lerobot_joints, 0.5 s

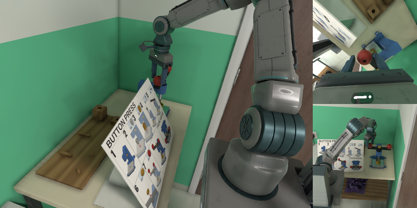R joints 80 35 52 103 -33 59 -66, 428 -332 244, 0 -1 -100, 78 -63 0, 60. Torso joints 593. Base. Camera 256 433 594, 18 -83 -52, -96 -27 11
{"j1.pos": 80.1, "j2.pos": 34.7, "j3.pos": 52.4, "j4.pos": 102.7, "j5.pos": -32.5, "j6.pos": 58.8, "j7.pos": -65.9, "grip.pos": 55, "t1.pos": 593.0, "forward.pos": 0.0, "left.pos": 0.0, "turn_left.pos": 0.0}

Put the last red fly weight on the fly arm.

{"j1.pos": 81.3, "j2.pos": 32.3, "j3.pos": 56.1, "j4.pos": 90.1, "j5.pos": -28.4, "j6.pos": 73.1, "j7.pos": -71.0, "grip.pos": 55, "t1.pos": 592.6, "forward.pos": 0.0, "left.pos": -0.1, "turn_left.pos": 0.0}
